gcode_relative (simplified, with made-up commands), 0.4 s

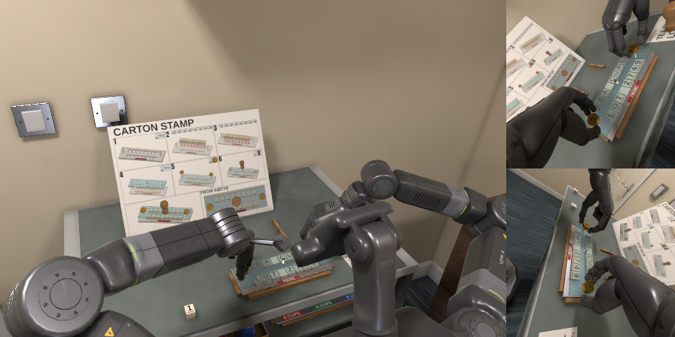R 448 -123 58, 0 1 -100, 40 92 1, 28, tips 15 25 124, 24 68 126, 7 68 125, -10 40 65, -22 40 58. L 447 83 60, 1 -1 -100, -86 52 -1, 28, tips 15 -25 124, 24 -68 126, 7 -68 125, -10 -40 66, -22 -40 58. Base. Camera -158 330 723, 78 -34 -52, -38 -93 4

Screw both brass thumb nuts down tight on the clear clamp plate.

T1 G91 G1 X-0.2 Y0.6 Z0.1 A0.4 B-0.2 C42.2 S27.7
T1 M100 (ring) 0.0 0.0 1.1
T1 M100 (little) -0.5 -1.1 0.8
T2 G91 G1 X0.9 Y0.1 Z0.2 A0.0 B0.2 C42.0 S28.2
T2 M100 (little) 0.3 0.1 1.0
